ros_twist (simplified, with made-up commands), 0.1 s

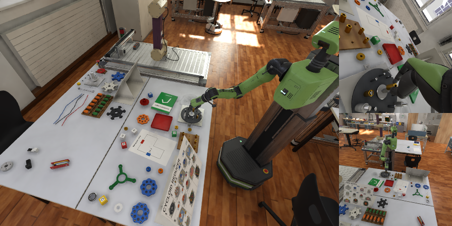R 513 -359 827, -7 -29 -95, 97 -24 0, 4, tips 15 33 124, 16 58 125, 6 45 63, -10 42 56. Base. Camera 1090 397 1789, -29 -61 -74, -92 40 3

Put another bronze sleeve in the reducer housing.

twist: {linear: {x: -0.095, y: -0.143, z: -0.014}, angular: {x: -0.03, y: -0.02, z: -0.64}}
gripper: {position: 0.000}
thumb: {thumb_x: 0.000, thumb_y: 0.000, thumb_z: 0.000}
index: {index_x: 0.000, index_y: 0.000, index_z: 0.000}
middle: {middle_x: 0.000, middle_y: 0.000, middle_z: 0.000}
ring: {ring_x: 0.000, ring_y: 0.000, ring_z: 0.000}
cmd_vel: {linear: {x: 0.000, y: 0.000}, angular: {z: 0.00}}
